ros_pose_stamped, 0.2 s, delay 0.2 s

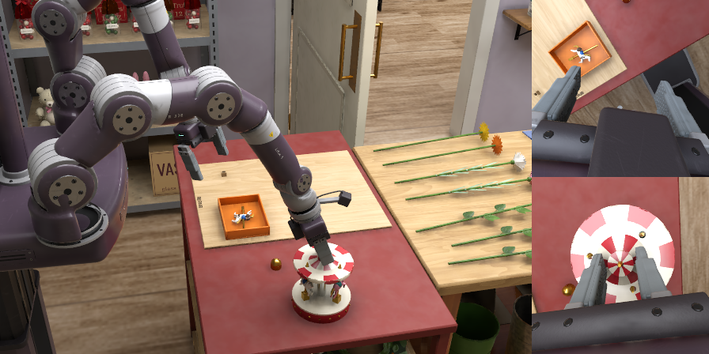R 570 -75 155, 35 2 -94, 8 -100 0, 37. L 338 141 283, 28 -5 -96, -65 -74 -16, 94. Base. Camera 253 -1186 1093, 14 83 -54, 99 -16 1
right_pose: {position: {x: 0.5701, y: -0.0747, z: 0.1548}, orientation: {x: -0.983, y: -0.038, z: -0.179, w: 0.005}}
right_gripper: {position: 0.0372}
left_pose: {position: {x: 0.3376, y: 0.1408, z: 0.2835}, orientation: {x: -0.922, y: 0.359, z: -0.141, w: 0.030}}
left_gripper: {position: 0.0940}
base: {forward: 0.0000, left: 0.0000, turn_left: 0.000}

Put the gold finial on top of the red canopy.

right_pose: {position: {x: 0.5705, y: -0.0751, z: 0.1581}, orientation: {x: -0.983, y: -0.038, z: -0.180, w: 0.005}}
right_gripper: {position: 0.0463}
left_pose: {position: {x: 0.3379, y: 0.1408, z: 0.2834}, orientation: {x: -0.922, y: 0.359, z: -0.141, w: 0.030}}
